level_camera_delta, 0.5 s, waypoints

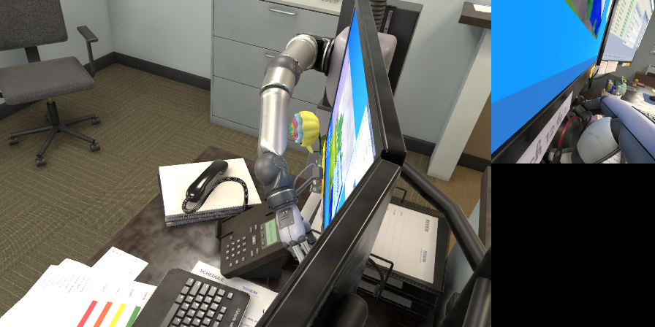R 180 640 541, 60 76 -24, -21 -14 -97, 45, tips 13 10 105, 21 69 105, 6 67 105, -8 36 47. Camera 795, 4 61 79, 100 -6 0

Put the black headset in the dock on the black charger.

R507500494497512484485t505536489i496481496m500482495r500500500
